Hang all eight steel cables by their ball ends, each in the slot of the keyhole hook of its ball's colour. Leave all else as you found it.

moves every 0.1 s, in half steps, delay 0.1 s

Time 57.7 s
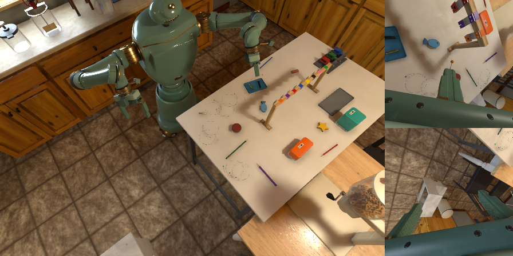C562 R425712379524588458593466483110e351698424 L572721440528588463486465407000e578701524

L525544477512538482500
L528550469509532485500
L530554464508528488500
L530554462506522489500
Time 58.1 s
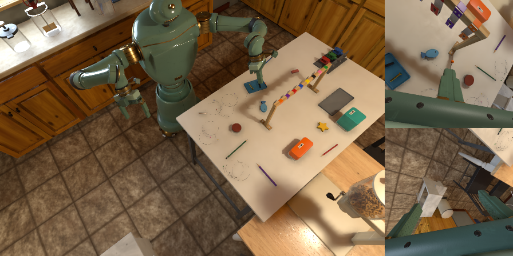C562 R425712379524587458593466483110e351698424 L579732435528588462450480416000e578709521

L527550461503518490500
L525540466501516493500
L523532471502512495500
L519524477502508495500
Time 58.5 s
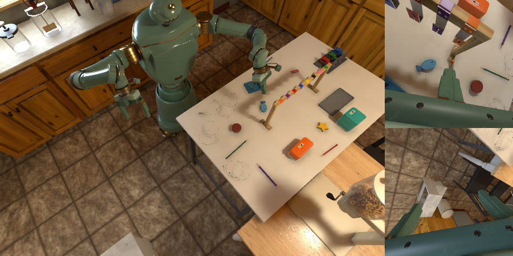C562 R425712379524588458593466483110e351698424 L585743426528588462436488424000e577717515

L512516482500506496500
L508506488
L504500494
L501498497
